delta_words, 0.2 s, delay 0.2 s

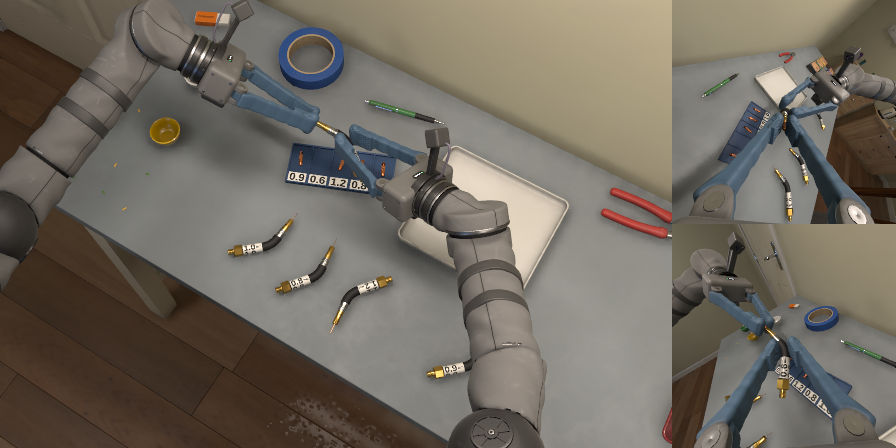R -11 1040 588, -66 27 70, 75 24 62, 12. L -72 1019 615, 84 45 -29, -2 -51 -86, 4. Camera 1177, -3 92 40, 100 3 0

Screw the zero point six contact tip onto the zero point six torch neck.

R right 0 tipaway 0 close 6 L right 0 tipaway 50 cw 27 tipright 17 close 4
